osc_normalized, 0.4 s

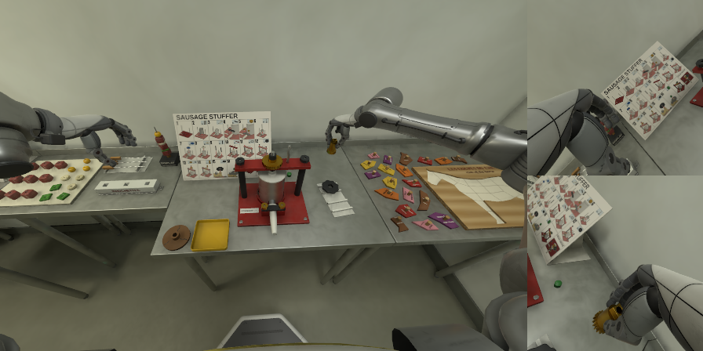R 734 -330 191, 1 0 -100, 87 50 0, 19, tips 16 32 134, 26 66 136, 6 68 136, -11 47 60. L 559 378 314, 17 -5 -98, -95 26 -17, 60, tips 12 -13 134, 25 -89 135, 7 -89 136, -11 -90 132. Base. Head -3 46. Camera 137 -4 635, 69 -4 -72, -5 -100 0

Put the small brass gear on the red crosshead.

[-0.205, 0.363, 0.383, -0.007, -0.020, -0.003, 0.93, 0.000, 0.000, 0.000, 0.000, 0.000, 0.000, 0.000, 0.000, 0.000, 0.000, 0.000, 0.000, 0.000, 0.000, 0.000, 0.000, 0.000, 0.000, -0.16, 0.000, 0.000, 0.000, 0.000, 0.000, 0.000, 0.000, 0.000, 0.000, 0.000, 0.000, 0.000, 0.000, 0.000, 0.000, 0.000, 0.000]
